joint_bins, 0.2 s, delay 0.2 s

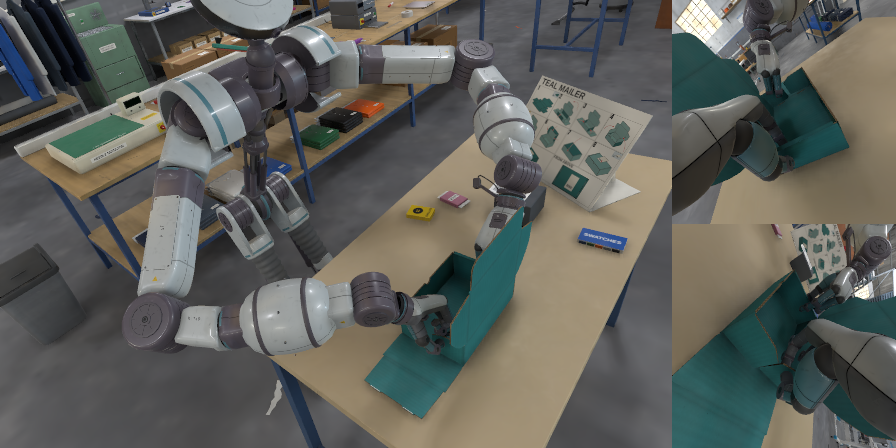R joints 63 48 -52 105 72 -50 -59, 720 -144 844, 47 1 -88, 0 100 1, 0, tips 24 48 132, 31 66 135, 9 56 79. L joints 101 48 -99 97 111 -37 -51, 699 96 861, 7 -11 -99, -14 98 -12, 6, tips 22 -38 153, 24 -76 154, 9 -55 81. Torso joints 476. Base. Camera 1049 -662 1673, -61 52 -60, 73 67 -17

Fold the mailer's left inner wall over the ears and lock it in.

128 128 128 128 128 128 128 0 128 128 128 128 128 128 128 128 128 139 127 127 136 117 122 145 33 128 128 128 128 127 128 128 127 130 128 128 128 128
